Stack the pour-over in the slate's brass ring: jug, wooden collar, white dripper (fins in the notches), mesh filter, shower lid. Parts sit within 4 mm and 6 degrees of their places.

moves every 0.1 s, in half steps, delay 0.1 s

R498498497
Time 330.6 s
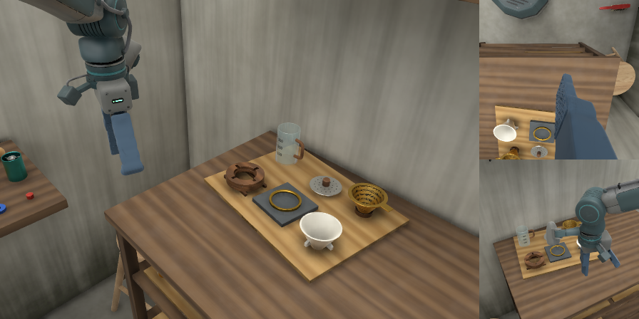C534 R446607413500600501454499589090e437507325

B504503504
B513509515
B525518529
R502500503 B535527542
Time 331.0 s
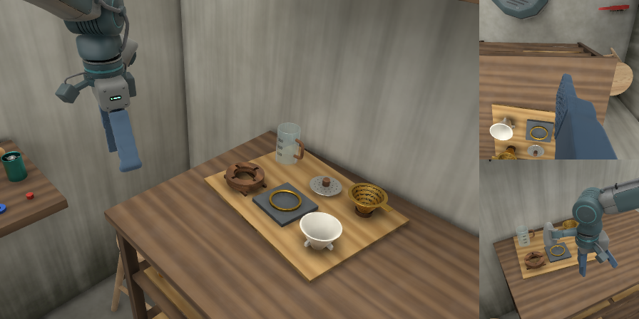C534 R443607419500600501450499587090e438507331

B543534551
B547537556
B547537557
B543534553
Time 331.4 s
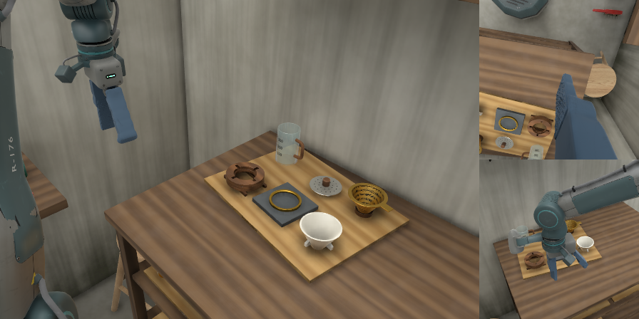C534 R431608443500600500438499578090e439507354

B537529544
B527520531
B514511517
hold
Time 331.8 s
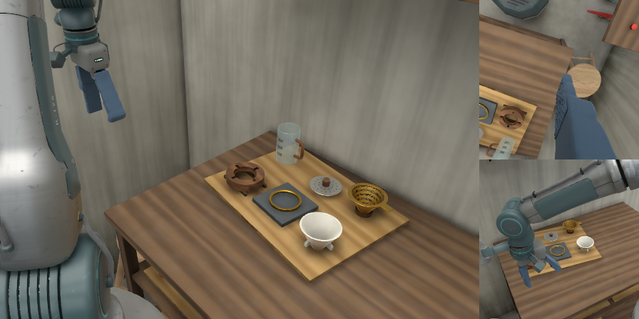C534 R421608456500600500430500572090e438507368

hold
hold
hold
hold
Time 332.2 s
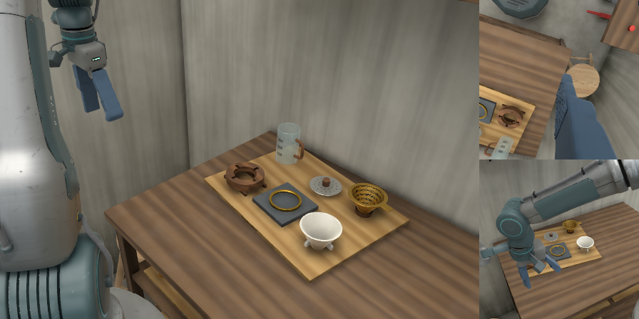C534 R421607455500600501430499572090e438507368

hold
hold
R520498508502498499496
R543500524502496499500
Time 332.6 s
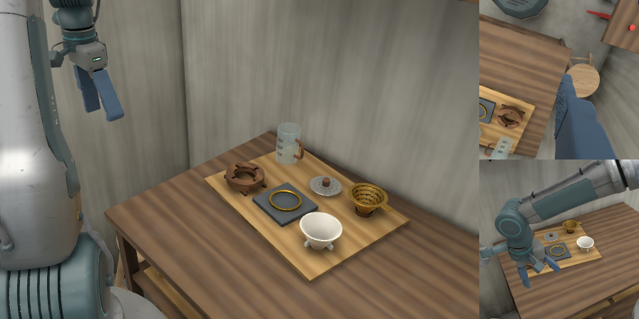C534 R422607456500600501430499571090e439507369

R570504540505488497500
R588506549509480492500
R597508555512476489500
R598510557512474489500
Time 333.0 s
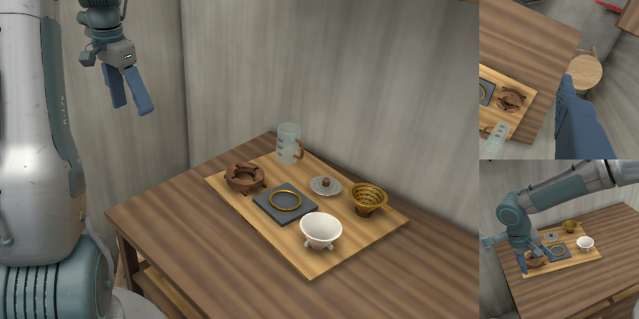C534 R439609467504600506422499562086e443510374

R597514558515472490500
R597516558515472490500
R597516558515472490500
R597518558516472492500
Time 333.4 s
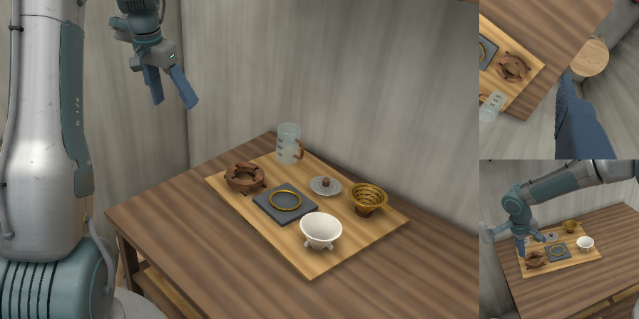C534 R459613480508598517411500545086e449513381

R597520558517472493500
R596522556517474493500
R594524558517474493500
R592526559518472495500
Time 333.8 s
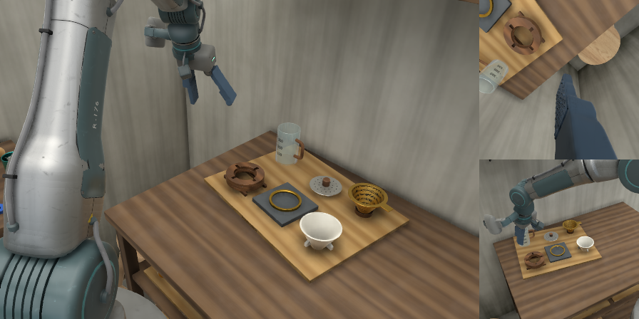C534 R479618493507595529404499526086e458518388

R592528559518472495500
R593528556517474496500
R590530555518474498500
R590532555519472499500
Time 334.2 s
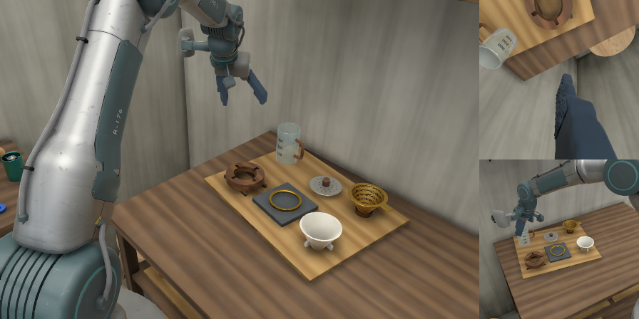C534 R498624505502591540400500507086e469527396

R588536556519472499500
R588540556519474499500
R584544554520474501500
R582548551518474502500
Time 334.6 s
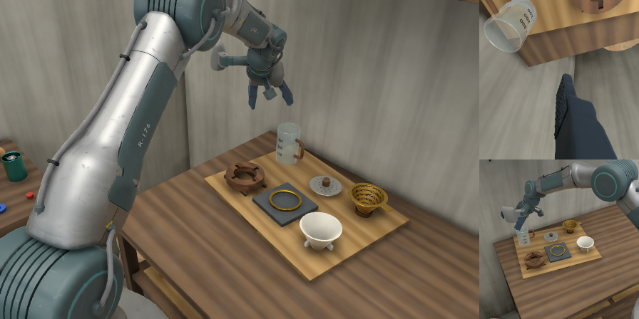C534 R517633518493586551401500487086e483543404

R571556544514480503500
R558558536510486501500
R533548521507492500500
R516534509
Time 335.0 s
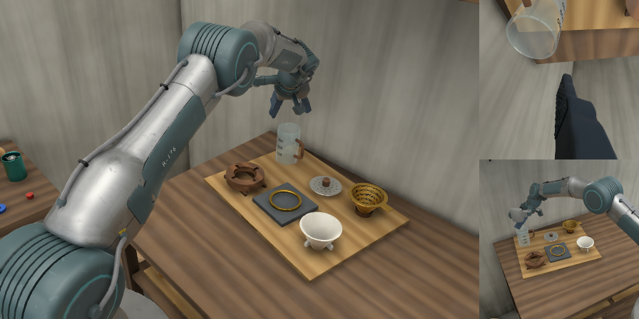C534 R529645526486582555403500475086e493562411

R503516501
hold
hold
hold
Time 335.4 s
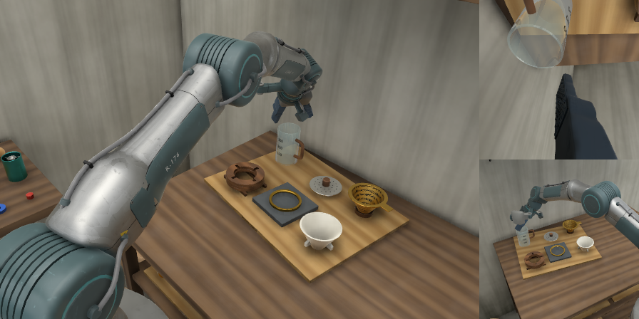C534 R530648526486582556403500475086e494564411

hold
R498496494
R498494494
R498492494
R499494496
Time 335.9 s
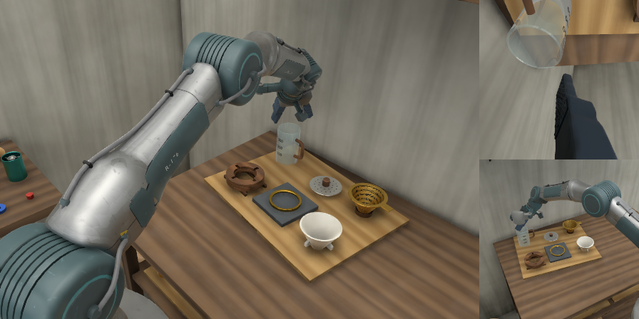C534 R529647526486582556403500475086e493563411

hold
hold
R501500502497514499500
R503506508494528499500
R501508509492534498500
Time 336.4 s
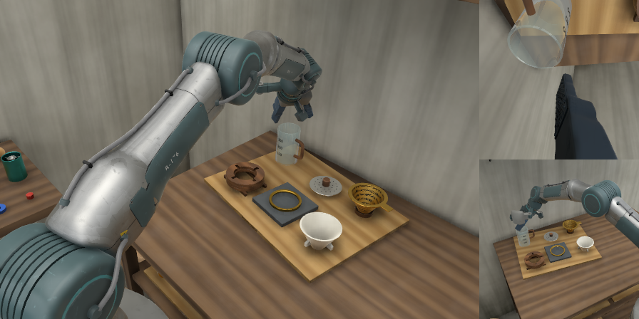C534 R530648527489583555402500482086e492563412

R503512505492536498500
R504514502493532497500
R503518498494526499500
R505532497497516499500
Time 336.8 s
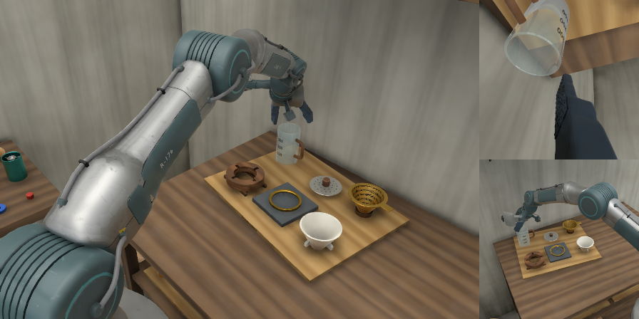C534 R530651528503586551400500505086e488564414

R504546495
R504544495
R502526496
R501510497
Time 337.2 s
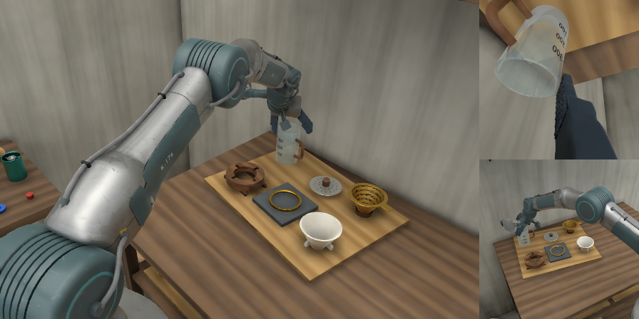C534 R531660528505586550401500510086e489569415

hold
hold
R499496496
R499496496500500500460
R499496496500500500460
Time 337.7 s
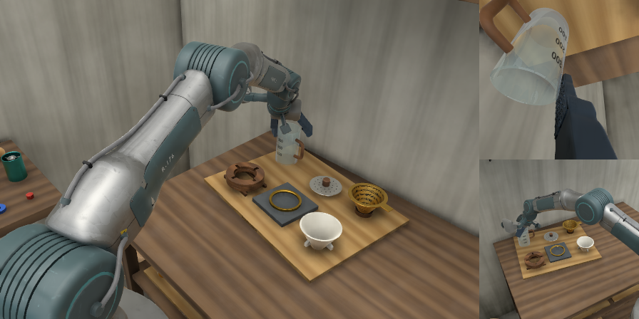C534 R531661528505586551401500510086e489569416

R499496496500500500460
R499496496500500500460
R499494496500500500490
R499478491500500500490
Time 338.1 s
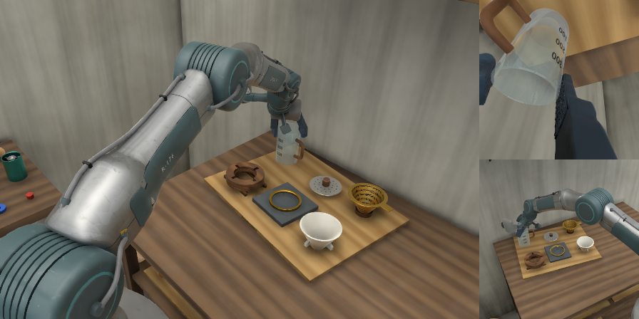C534 R531661528506586550401500510071e489569416

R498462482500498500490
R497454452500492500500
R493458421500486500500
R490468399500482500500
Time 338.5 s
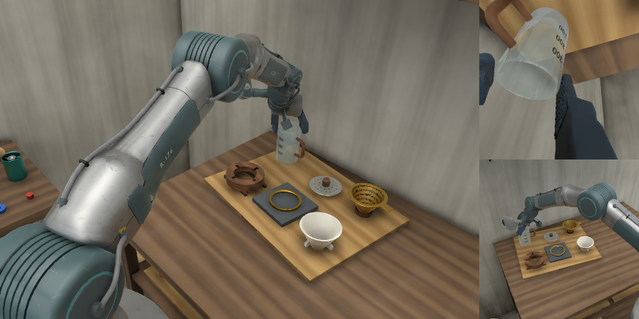C534 R531655522504586551400501506072e489556410

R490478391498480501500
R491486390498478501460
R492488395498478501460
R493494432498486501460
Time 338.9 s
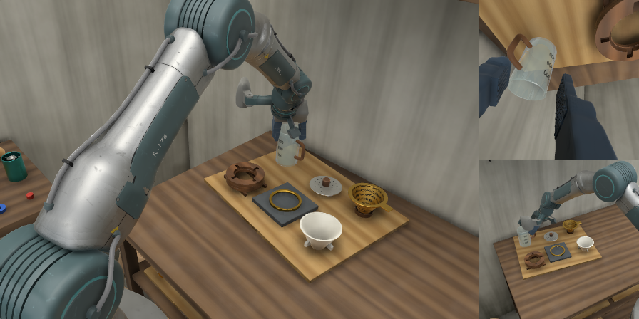C534 R529651500497586551400502492035e490540398

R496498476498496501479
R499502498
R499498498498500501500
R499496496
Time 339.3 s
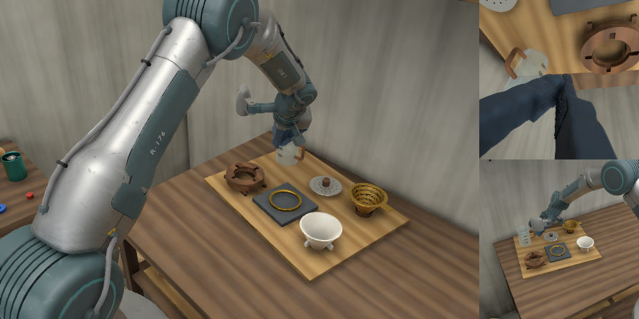C534 R529651495495586550401501488000e490539397

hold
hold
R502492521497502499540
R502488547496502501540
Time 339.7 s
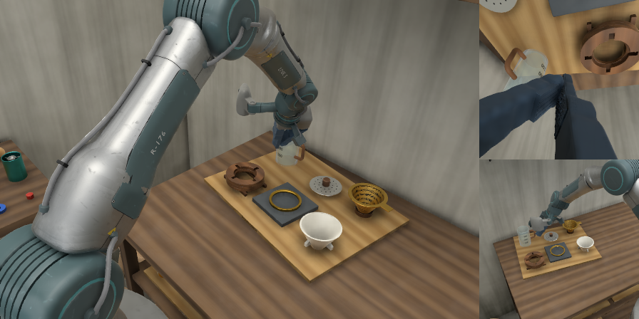C534 R529650495495586550401501488000e490540397

R505482579493504500540
R505478598490504499540
R506478602490504499540
R506484592493504500540
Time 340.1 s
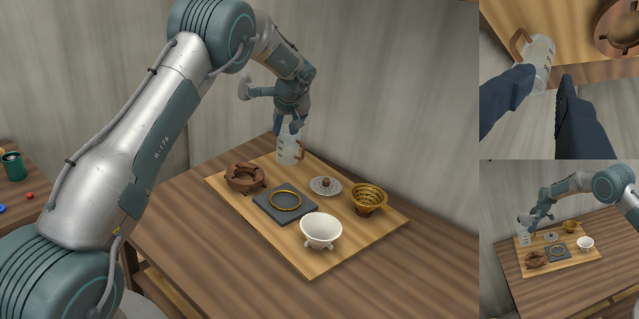C534 R530647513496590544400500491046e490554408

R505498564497504499531
R502508535
R502506513
hold
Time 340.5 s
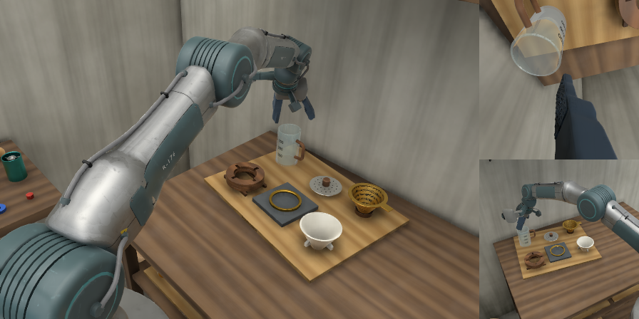C534 R530648525497591541400500493086e490568415

hold
hold
R498516497503500498500
R497536495
